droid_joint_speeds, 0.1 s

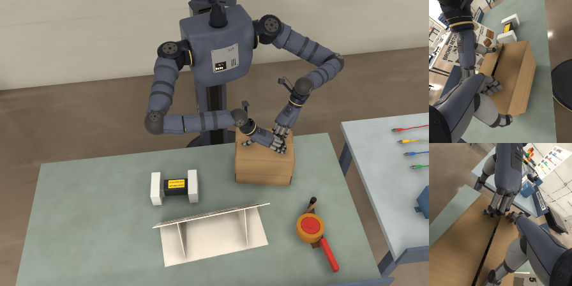R joints 81 31 -90 108 70 -53 19, 486 16 972, 1 0 -100, 48 88 0, 96, tips 17 -36 106, 22 129 108, 4 129 109, -12 130 105, -30 124 84. L joints 56 48 -54 120 78 -80 -7, 437 133 988, -5 14 -99, -36 92 15, 66, tips 15 -7 124, 21 -86 125, 4 -89 125, -13 -87 122, -27 -89 109. Torso joints 721. Base. Camera 1351 -486 2273, -59 20 -79, 37 93 -4

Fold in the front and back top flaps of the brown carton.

[-0.01, 0.00, 0.00, -0.01, -0.01, 0.01, 0.00, 0.00, -0.010, -0.002, 0.001, 0.005, -0.012, 0.002, 0.000, 0.000, 0.000, 0.000, 0.000, 0.000, 0.000, 0.000, 0.000, 0.01, 0.00, 0.00, -0.01, 0.01, 0.00, -0.01, 0.29, 0.000, 0.000, 0.000, 0.003, -0.010, -0.004, 0.000, 0.000, 0.000, 0.000, 0.000, 0.000, 0.000, 0.000, 0.000, -0.001, 0.000, 0.000, 0.00]
